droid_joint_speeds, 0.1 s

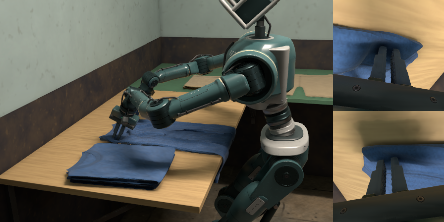R joints 67 33 -78 85 52 -68 -38, 599 -146 827, 44 7 -89, -89 -2 -45, 10. L joints 68 19 -80 78 48 -72 -28, 598 60 824, 44 -5 -90, 90 3 44, 9. Torso joints 359. Base. Camera -25 1576 1489, 24 -91 -33, -97 -25 -3

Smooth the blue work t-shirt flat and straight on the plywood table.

[-0.01, 0.00, -0.01, 0.01, -0.02, 0.01, 0.01, 0.91, -0.01, 0.01, 0.00, -0.01, -0.01, 0.02, 0.00, 0.91, 0.000, 0.000, 0.000, 0.00]
